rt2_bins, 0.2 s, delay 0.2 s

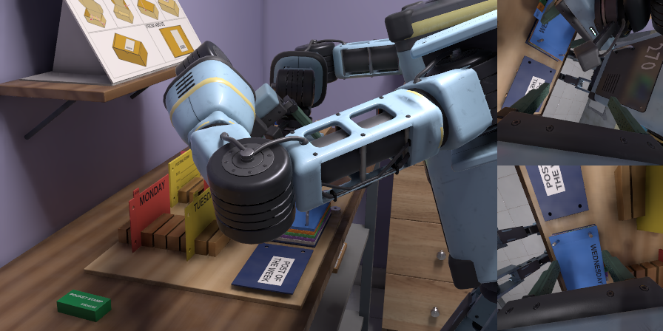R 342 25 949, 0 6 -100, 100 1 0, 79. L 317 151 1063, -56 -38 -74, -74 -18 65, 110. Base. Camera 73 1080 1357, 31 -90 -31, -95 -32 0

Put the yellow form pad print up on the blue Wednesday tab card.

0 141 96 133 157 129 128 216 130 116 131 135 111 118 1 128 128 128
